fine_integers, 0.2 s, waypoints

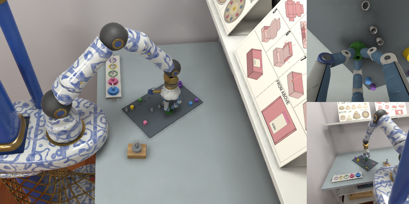R 517 149 41, 0 0 -100, 50 87 0, 11, tips 0 -14 147, 12 7 147, -12 6 147. Base. Camera 337 -819 1220, 7 65 -76, 99 -10 0
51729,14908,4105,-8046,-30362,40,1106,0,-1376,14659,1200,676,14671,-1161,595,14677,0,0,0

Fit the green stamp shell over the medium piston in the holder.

51685,14917,4142,-8047,-30363,38,0,0,-384,14110,-115,-84,13841,154,-96,13852,-1,1,2
